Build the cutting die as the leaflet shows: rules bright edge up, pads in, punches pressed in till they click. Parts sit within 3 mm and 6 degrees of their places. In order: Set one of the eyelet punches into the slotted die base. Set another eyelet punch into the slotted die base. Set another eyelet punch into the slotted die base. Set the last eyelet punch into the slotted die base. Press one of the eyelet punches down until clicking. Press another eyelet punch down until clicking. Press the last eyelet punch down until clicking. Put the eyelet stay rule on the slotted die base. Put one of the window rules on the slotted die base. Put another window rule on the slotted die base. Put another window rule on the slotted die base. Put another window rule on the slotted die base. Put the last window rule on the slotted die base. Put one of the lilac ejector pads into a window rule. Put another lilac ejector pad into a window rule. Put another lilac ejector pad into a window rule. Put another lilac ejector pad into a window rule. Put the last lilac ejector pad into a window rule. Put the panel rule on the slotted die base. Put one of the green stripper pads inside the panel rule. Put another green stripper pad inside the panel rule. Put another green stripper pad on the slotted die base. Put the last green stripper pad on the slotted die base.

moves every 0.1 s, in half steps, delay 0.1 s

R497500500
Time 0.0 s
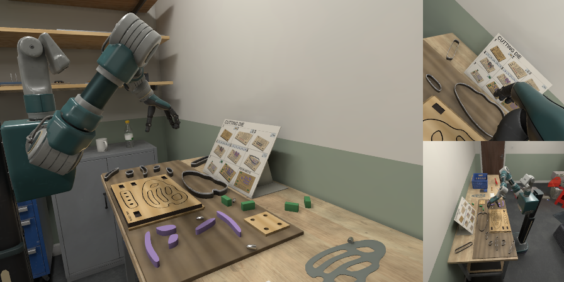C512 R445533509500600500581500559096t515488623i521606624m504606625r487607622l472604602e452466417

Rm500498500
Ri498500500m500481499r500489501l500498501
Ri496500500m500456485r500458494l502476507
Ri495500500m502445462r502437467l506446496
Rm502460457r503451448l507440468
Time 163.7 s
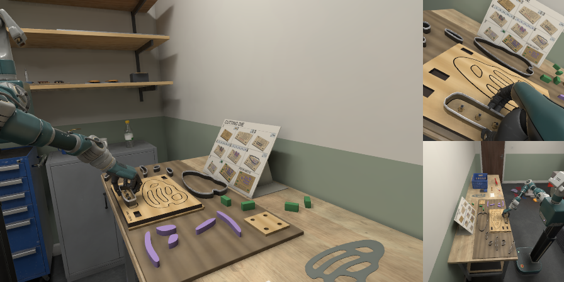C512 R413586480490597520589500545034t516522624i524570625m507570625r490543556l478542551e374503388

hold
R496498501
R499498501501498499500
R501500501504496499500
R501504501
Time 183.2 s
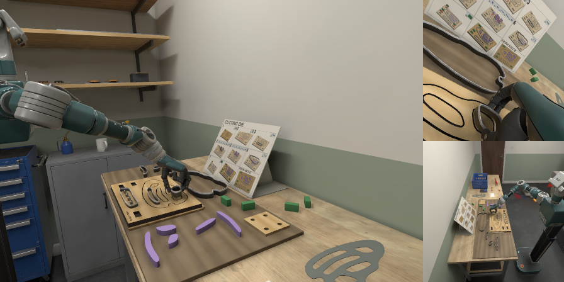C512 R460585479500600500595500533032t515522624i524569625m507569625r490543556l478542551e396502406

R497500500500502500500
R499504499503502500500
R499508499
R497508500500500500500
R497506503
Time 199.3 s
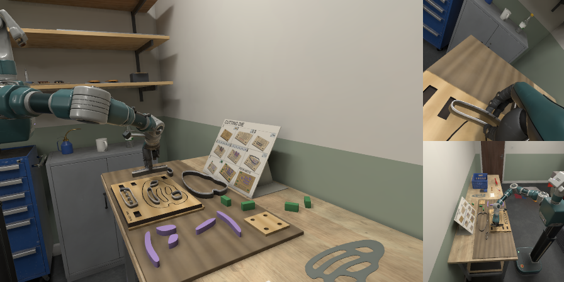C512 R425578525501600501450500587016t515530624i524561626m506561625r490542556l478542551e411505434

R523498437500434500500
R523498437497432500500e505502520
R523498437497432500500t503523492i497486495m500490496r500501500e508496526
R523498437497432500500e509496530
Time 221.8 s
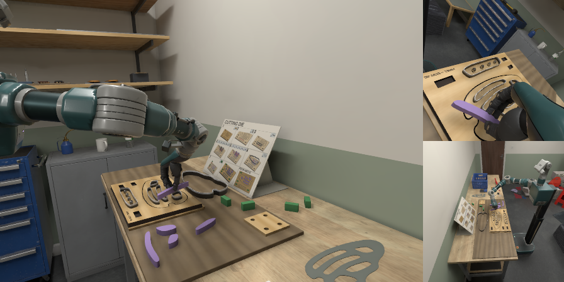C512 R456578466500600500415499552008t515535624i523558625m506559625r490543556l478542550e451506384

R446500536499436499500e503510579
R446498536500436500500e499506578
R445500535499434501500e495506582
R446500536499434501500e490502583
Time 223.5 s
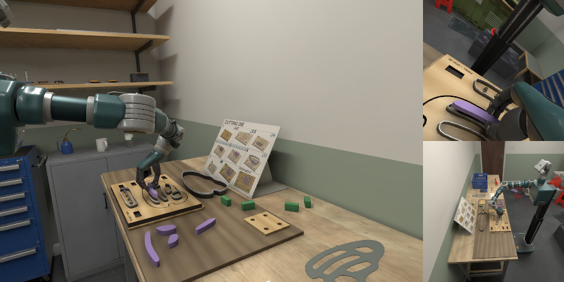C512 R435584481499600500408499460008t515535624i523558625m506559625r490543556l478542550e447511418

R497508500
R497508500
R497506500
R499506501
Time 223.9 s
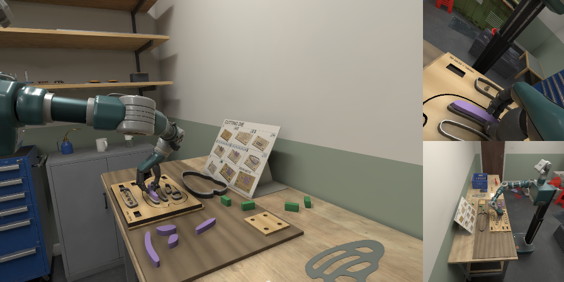C512 R435586481499600500408499461008t515535624i523558625m506559625r490543556l478542550e446512418

R497506503
R496506501
hold
hold
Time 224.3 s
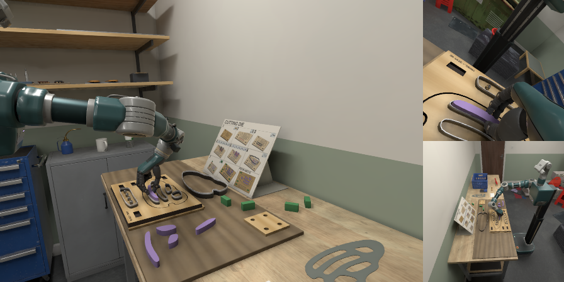C512 R435587481499600500408499461008t515535624i523558625m506558625r490543556l478542550e446513419

R497498500t501512496i500494498m500495498
Rt500504499i500498500m500498500
Rt500499500i500501500m500501500
Rt500499500i499501500m500501500
Rt500499500i499502500m500502500
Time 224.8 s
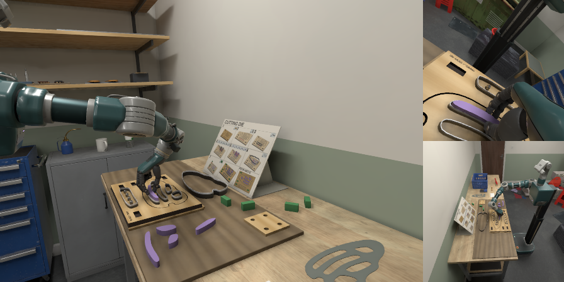C512 R435587481499600500408499461011t515533624i523560625m506560625r490543556l478542550e446513418

Rt500498500i500502500m500502500
Rt500497500i500503500m500503500
Ri500502500
Rt500498500i500502500m500502500r500499502l500499501
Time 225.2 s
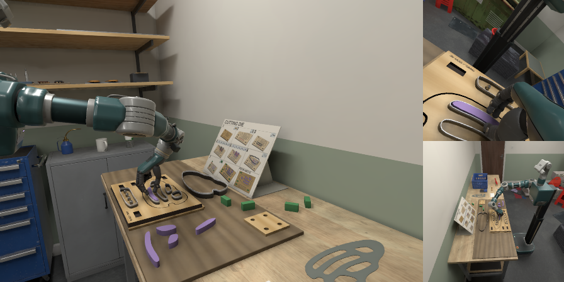C512 R435587481499600500408499461017t515531624i523562625m506562625r490543556l478542550e446513418

Ri501501500r500498506l501498505
R499494499i501501500m500501500r500498504l501497505
R503474494500504500500r500498506l501499506e506482492
R513454485500510500500t500497500i500503500m500503500r500499505l500499504e512472475
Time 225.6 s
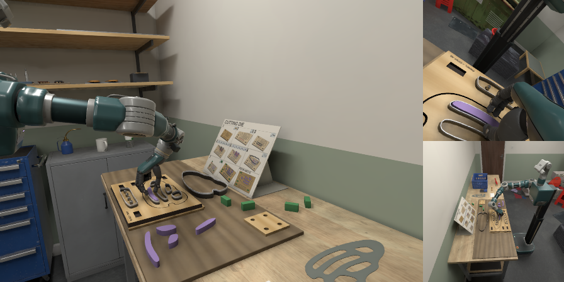C512 R435586480499600500408499461019t515530624i524564625m506564625r490541561l479539555e447511417

R538456459500524500500t500493500i500507500m500507500l500500503e519472444
R563470433500540500500r500500502l500500502e521482414
R579486418499550499500r500500501e516490400
R581496413500552500500e509496401
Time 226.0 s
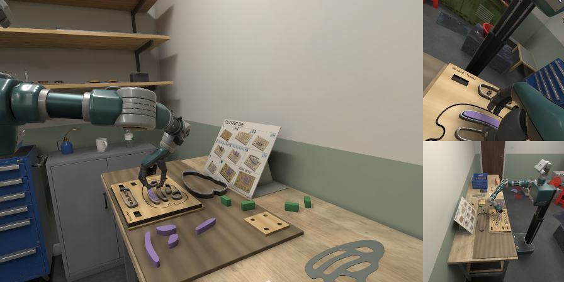C512 R445578470499600500402500482032t515523624i524570625m506570625r490540565l478539559e451507401

R582500412500552500500e502498405
R581500413499552499500e496500411
R582498415499554499500e491500418
R583498414499554499500e488500426
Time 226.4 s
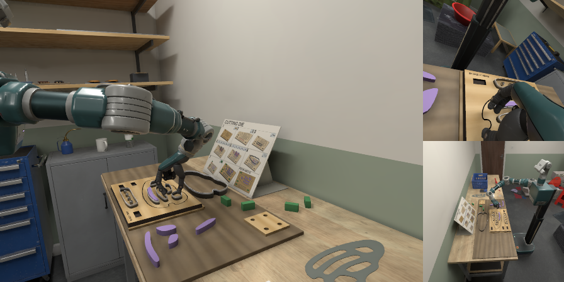C512 R464578452500600500402500521033t515523624i524571625m506571625r490540566l478539560e450506381

R583500414500552500500e488500440
R579508415499550499500e489504453
R566528430499542499500
R547548448500532497500
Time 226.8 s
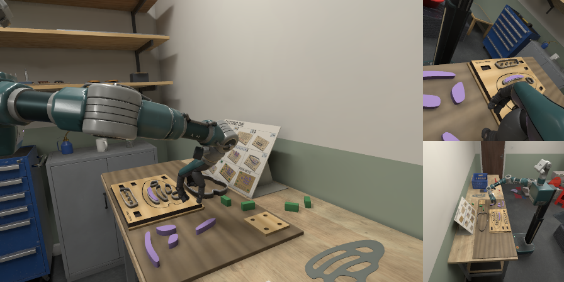C512 R482579433500600500417500556033t515523624i524571625m506571625r490540566l478539560e448507370

R522554474500516497500
R504546493
R497528503500500500500
hold
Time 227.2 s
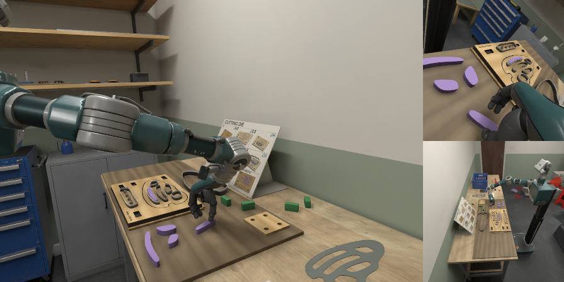C512 R487590428500600500423500564033t515523624i524571625m506571625r490540566l478539560e447512371

hold
hold
hold
hold
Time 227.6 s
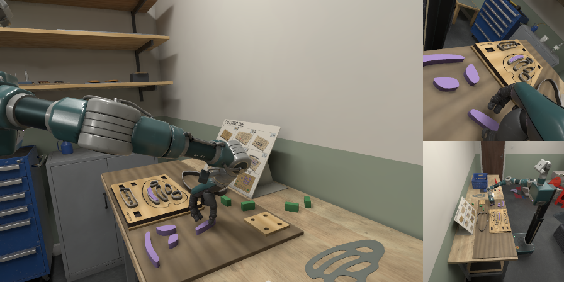C512 R487591428500600500423500564033t515523624i524571625m506571625r490540566l478539560e447512371

R499506501
R501514501501502499500t500504500i500498500m500497500
R500516503t500506500i500495500m500495500
R497512503m500495500
R497506503t500505500i500495500m500495500
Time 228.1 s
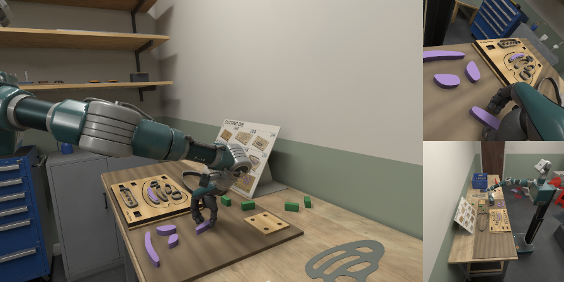C512 R488594429500600501424500565026t515527624i524568625m506567625r490540566l478539560e447514372

Rt500504500i500495500m500495500
Rt500504500i500495500m500495500
Rt500504500i500495500m500495500
Rt500499500i500495500m500500499
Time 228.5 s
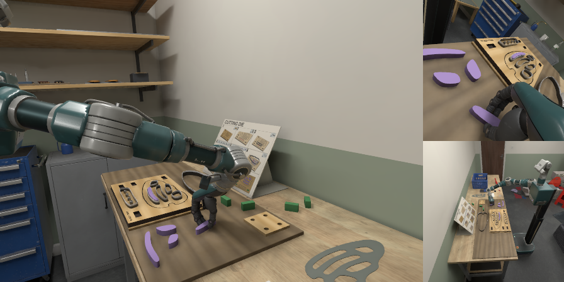C512 R488594429500600501424500565017t515531625i524562626m506562626r490540566l478539560e447515373

Rt500506498i499498499m500497498
Rt501513496i499496498m500494497r500500497l501500497
Rt502519494i499494497m499492497
Ri499493497r500500497
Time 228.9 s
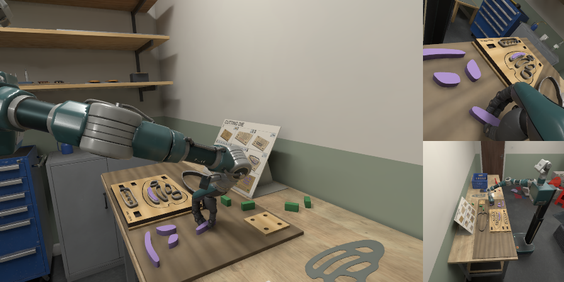C512 R488594429500600501424500565014t515532624i524561625m507561625r490540564l479539558e447515373

Ri499492498r500500497l501500498
Rt501515495l501501498
Rr500500497l500500498
Rr500500497l500500498
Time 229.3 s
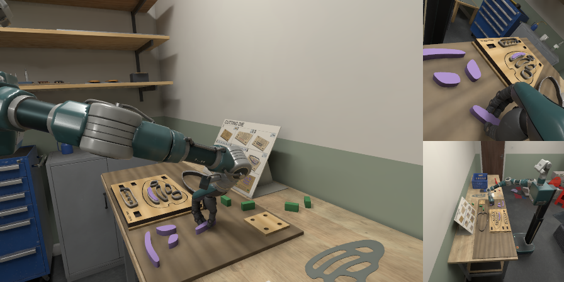C512 R488594429500600501424500565013t515533624i524561625m506561625r490540561l479540555e447515373

R496496501
Rr500501498l500501498
hold
hold
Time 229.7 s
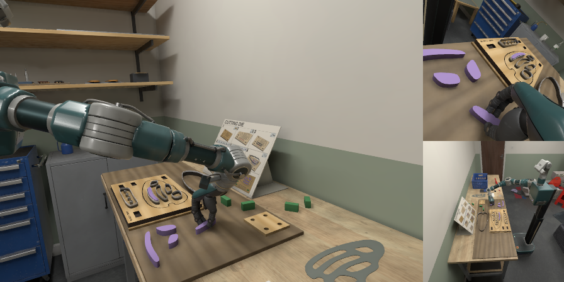C512 R488594429500600501424500565013t515533624i524561625m506561625r490540558l479540553e447515372

R497466500i498492497r500501499l500501499e503480494
R493436504500504500500e502464479
R482422522500520500500e497460465
R470432541500538500500r499501499l500501499
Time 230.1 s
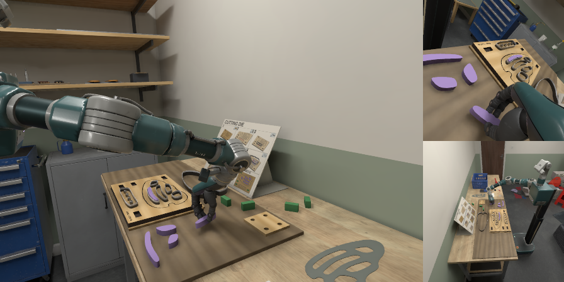C512 R488587429501600501425500566013t515533624i523561625m506561625r490541557l478541552e447510370

R464456561500552500500
R460484568500562500500
R458498572500566500500e492484477
R457500571500566497500e498478489
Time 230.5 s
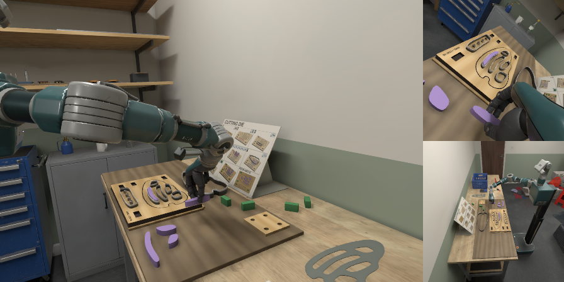C512 R480578442500600500458500591013t515533624i523561625m506561625r490542556l478542551e445504360

R458500569500562497500e501470499
R461500564501558499500
R467498558501550499500
R472496549501544499500e513442540
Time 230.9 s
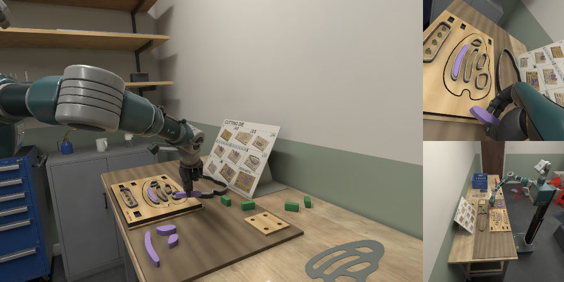C512 R472578456501600499500501600013t515533624i523561625m506561625r490542556l478542551e446496363

R473498542500540500500e513452543
R473500542500538500500e510486534
R469502546500540500500e508526520
R469500549501546499500e508552517
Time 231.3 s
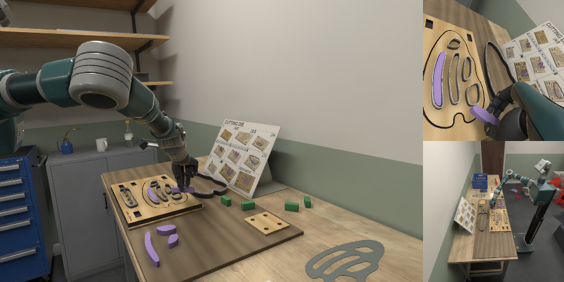C512 R466578465500600499528501596013t515533624i523561625m506561625r490542556l478542551e449492370

R469498554501550499500
R465498563501558499500
R458498572501564499500
R455498575501566499500
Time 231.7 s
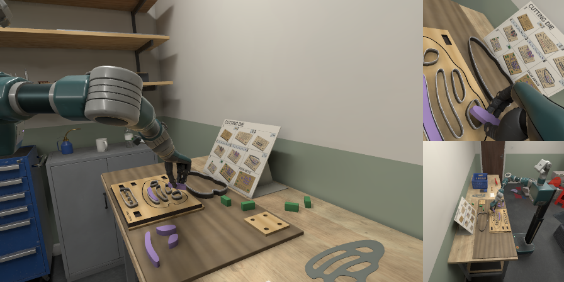C512 R459578477500600499562501578013t515533624i523561625m506561625r490542556l478542551e451502382

R455500572501566499500e502532616
R461502567501562499500e495526614
R464510558499554499500e488524604
R475522540499538499500
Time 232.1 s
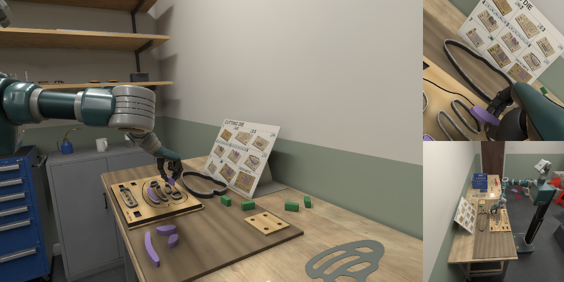C512 R451578492500600500591500542013t515533624i523561625m506561625r490542556l478542551e450508406

R482530522500522500500
R493518507
R496506501
hold
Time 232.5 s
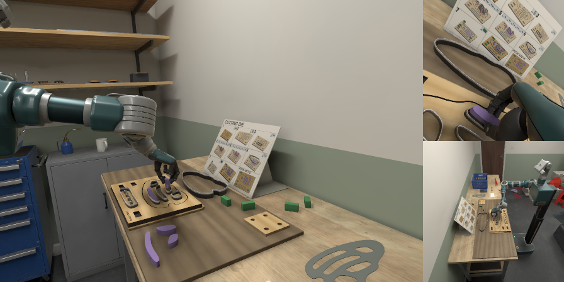C512 R448583496500600500596500528013t515533624i523561625m506561625r490542556l478542551e448512411

R496500501499500499500
R497498503
hold
hold
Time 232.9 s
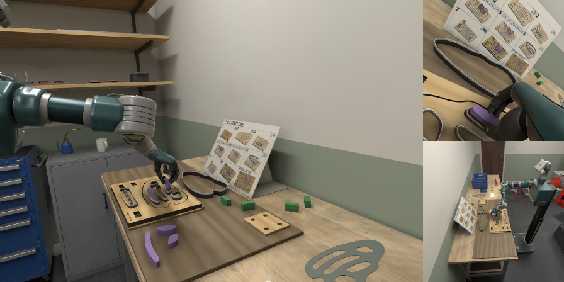C512 R448583496500600500596500528013t515533624i523561625m506561625r490542556l478542551e448512412

hold
R497500500501498499500
R497502500501496499500
R496508498
R497510500t500515495m500494498r500501500
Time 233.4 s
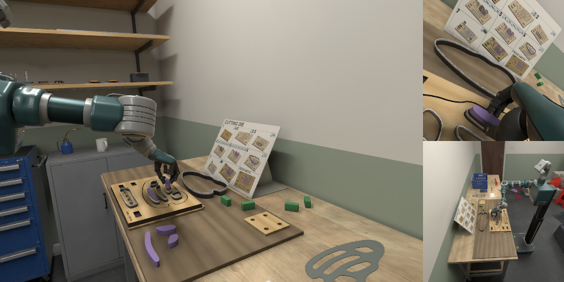C512 R448583496501600500595499530013t515533624i523561625m506561625r490542556l478542551e448512411

R497510500500500497500
R497508500
R497508500
R497508500
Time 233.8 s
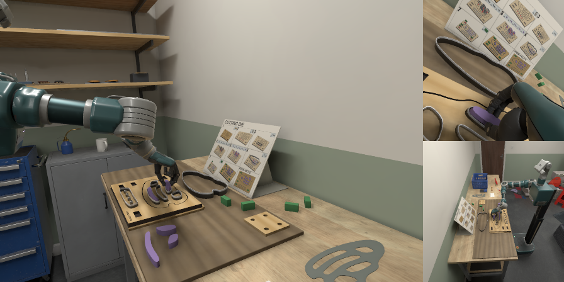C512 R448586496502600500595498530013t514533624i523560625m506562625r490543556l478542551e448514411

R497508500
hold
hold
R497498503t502514496
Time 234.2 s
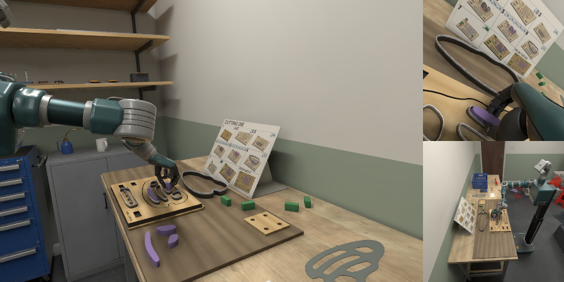C512 R448587496502600500595498530013t514533624i523560625m506562625r490543556l478542551e448514411

R497496503t501506498i500497499m500497499
Rt500499500i500501500m500501500
R497498500i500501500
Rt500499500i500502500m500502500
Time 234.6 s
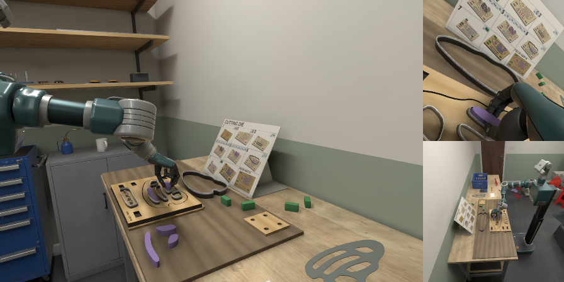C512 R448587496502600500595498530016t514531624i523562625m506563625r490543556l478542551e448514411

Rt500498500i500502500m500502500
Rt500497500i500503500m500503500
hold
Ri500502500r500498503l501498502
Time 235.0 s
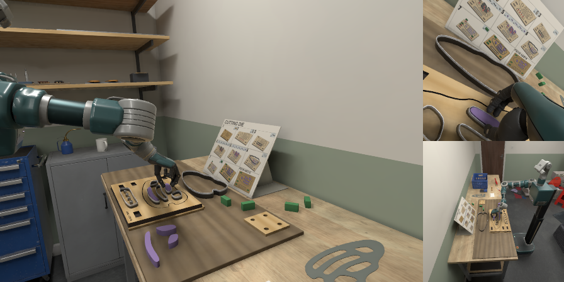C512 R448587496502600500595498530021t514529624i523565625m506565625r490543556l478542551e448514411

Rt501499500m500501500r500497504l500499503
R497494500t501499500i500501500r500498507l501498505
R499474493l500499503
R502454479500502500500t501497500i500503500m500502500r500500504l501498503e511468476
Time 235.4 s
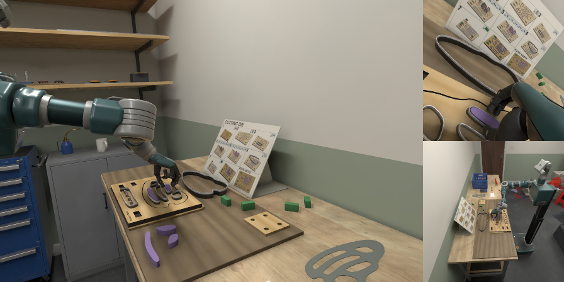C512 R448586496502600500595498530024t515528624i523566625m506567625r490540562l478540555e448513411

R509458442499506501500t500492500i500508500m500507500l501499503e514468448
R516472409499510501500r500500502e514476418
R519486389500512500500t500495500e509486401
R519494383500512500500r500500501l500500501e502490391
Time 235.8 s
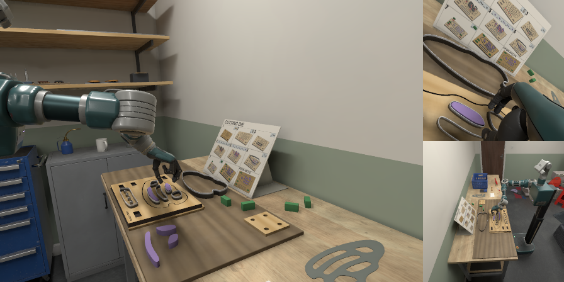C512 R451578481501600500597499525038t515521624i523574625m506573625r490540565l479539558e451508395

R519500380499514501500e494494388
R521500382499514501500e485492385
R521500382499514501500e477488385
R521500382500512500500e467486383
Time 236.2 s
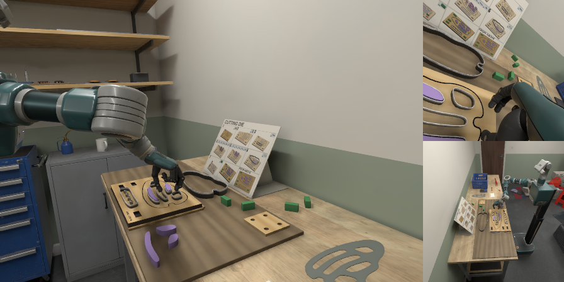C512 R457578456501600500599499515039t515520624i523574625m506574625r490540566l479539559e448506370

R521500382500512500500e458484385
R519500380499514501500
R521500382499514501500
R519508386499512501500
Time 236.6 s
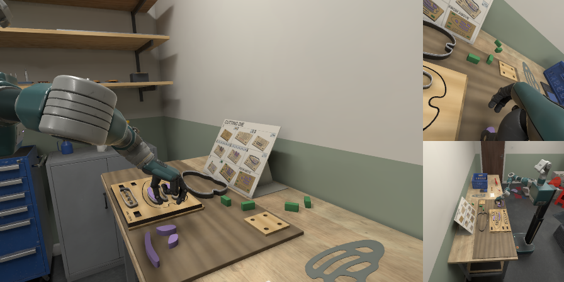C512 R462578430500600500600500506039t515520624i523574625m506574625r490540566l479539559e438503346

R514528404500510500500
R511548430500508500500
R505556462
R502548490e504506504
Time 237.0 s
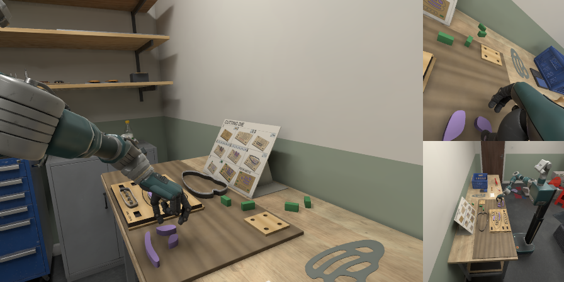C512 R465585412500600500600500499039t515520624i523574625m506574625r490540566l479539559e429504336

R497528503499500499500
hold
hold
hold
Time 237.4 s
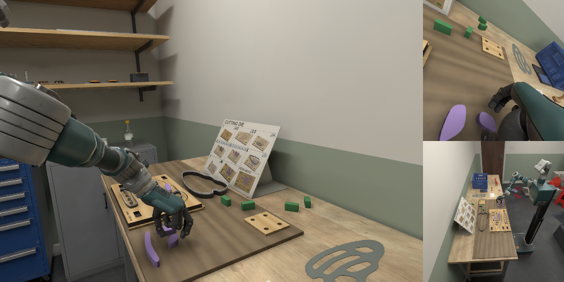C512 R466591411500600500600500499039t515520624i523574625m506574625r490540566l479539559e431505337

R497508500500502500500
R497516503500504500500t500503500i500497500m500497500
R497516503t500505500i500495500m500495500
R499512501m500495500
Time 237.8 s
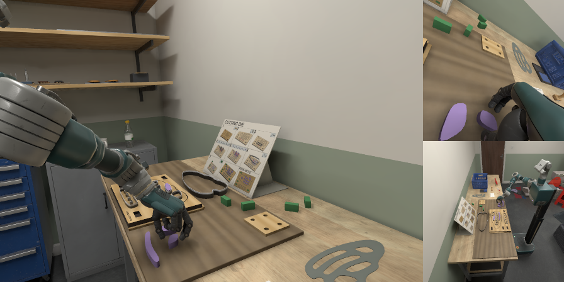C512 R465593411500600500600500497036t515521624i523573625m506572625r490540566l479539559e432506339

Rt500504500i500495500m500495500
Rt500503500i500495500m500495500
Rt500503500i500495500m500495500
Rt500504500i500495500m500495500
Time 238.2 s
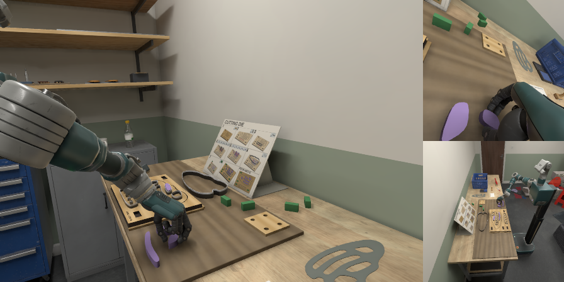C512 R465594411500600500600500497025t515526624i523566625m506566626r490540566l479539559e432506339

Rt500504500i500495500m500494500
Rt500499500i500497500m500499500
Rt500506499i500497499m500497498r500500499
Rt501513497i499495498m500494497r500500497l500501498
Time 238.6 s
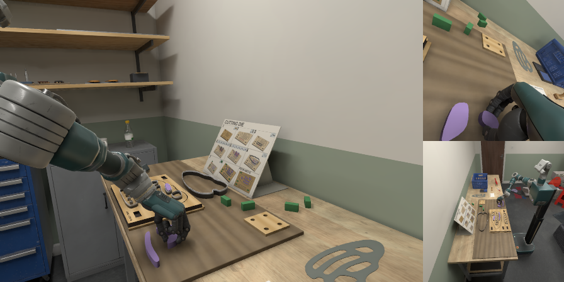C512 R466594411500600500600500497021t515526625i523563626m506563626r490540566l479539559e432506339

Rt502519494i499493497m500492496l501500497
Rr500500497l501501497
R497494503t501517495i499492498m499491497r500500497l501501498
R497468503i499491498r500500497l501500498
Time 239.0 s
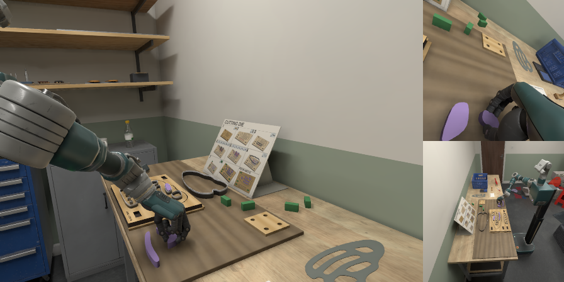C512 R465594411500600500600500497018t515529624i524562625m506562625r490540562l479539556e432506339

R496440507r500500497l500500498
R486426532
R477430566m500491496r500501497l500500498
R467456599e557496575
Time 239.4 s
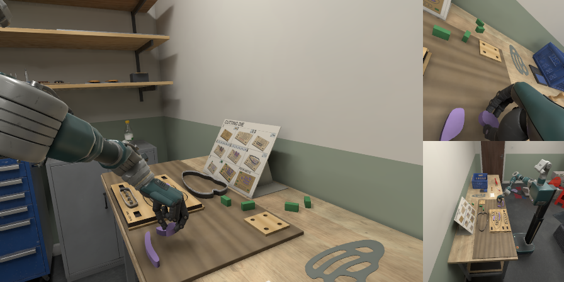C512 R464582416500600500600500497018t515529624i524562625m506562626r490540559l479540554e433504340

R461482619t502517495r500501498l500501498e569508608
R458496627e567512627
R456498626
R456498623r500501499l500501499
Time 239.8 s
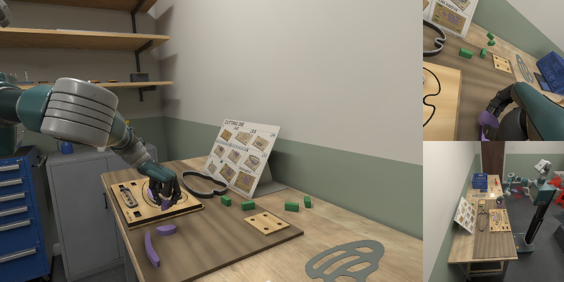C512 R456578441500600500600500497018t515529624i524562625m506562625r490541557l478541552e447506367

R454500623e527522634
R455500624501498499500e516518631
R458498627r499501499e503518632
R458500625e492518628
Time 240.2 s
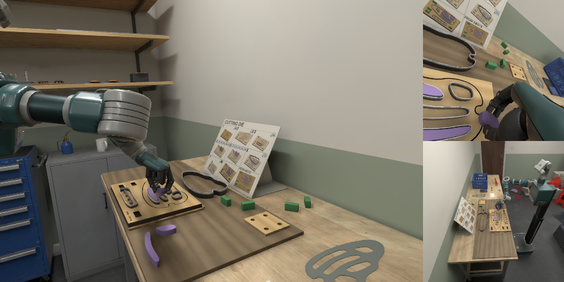C512 R447578467500600500600500498018t515529624i524562625m506562625r490542556l478541551e451510396

R456500623e482516624
R456498623e472512622
R456498623e462512618
R458502616500498500500e457512606
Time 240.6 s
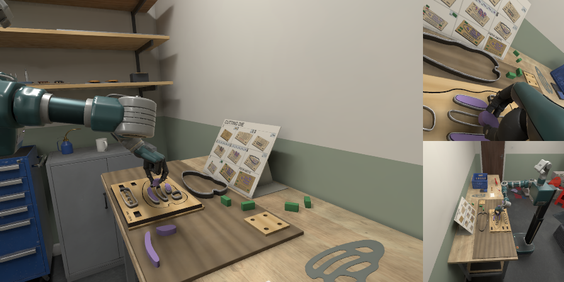C512 R438578493500600500600500498018t515529624i524562625m506562625r490543556l478542551e445513423

R464508602e455512592
R474520571e463516562
R484528542e473518536
R495520515
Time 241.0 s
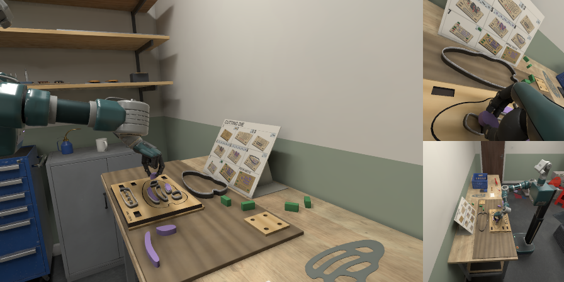C512 R432580511500600499600500499018t515529624i524562625m506562625r490543556l478542551e438515436

hold
R499500499
hold
hold
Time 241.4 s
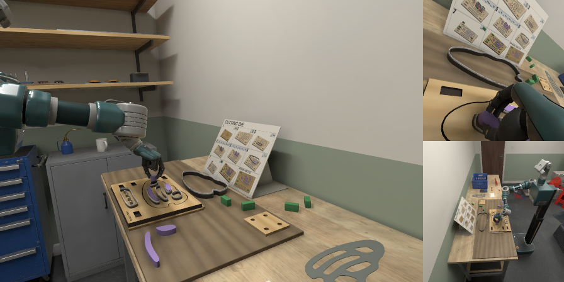C512 R431583513500600500600500499018t515529624i524562625m506562625r490543556l478542551e436517438

hold
R499500499
hold
R499500499
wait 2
R497500500
R496502498
R496506498
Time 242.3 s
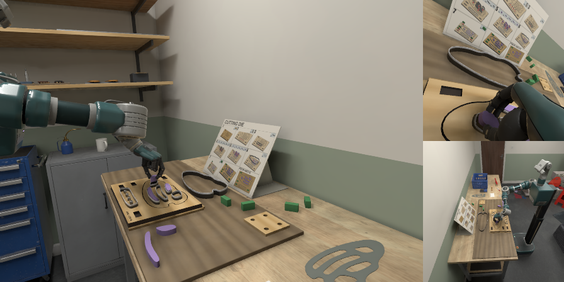C512 R431583513500600500600500499018t515529624i524562625m506562625r490543556l478542551e436517438

R497508500
R497508500
R497508500
R499508499
